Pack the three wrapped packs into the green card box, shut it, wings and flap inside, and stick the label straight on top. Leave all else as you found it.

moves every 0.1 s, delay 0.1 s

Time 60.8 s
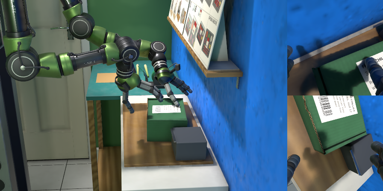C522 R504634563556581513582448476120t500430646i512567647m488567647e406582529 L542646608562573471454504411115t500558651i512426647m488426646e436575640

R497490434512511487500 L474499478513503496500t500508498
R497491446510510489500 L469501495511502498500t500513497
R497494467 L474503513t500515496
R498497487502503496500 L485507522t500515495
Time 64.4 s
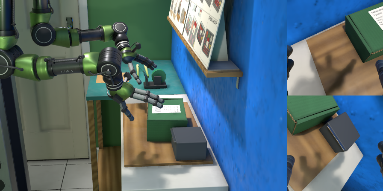C522 R504630541570569516568441457126t500425645i512574647m488574647e390581531 L505630642569569481457518411126t500575645i512426647m488426646e393582637

hold
hold
hold
hold
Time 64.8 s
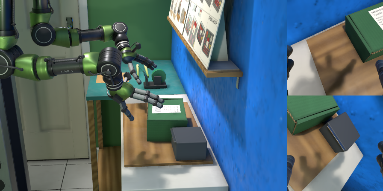C522 R504630541570569516568441457126t500425645i512574647m488574647e390581531 L504630642569569481458518411126t500575645i512426647m488426646e393582637

done
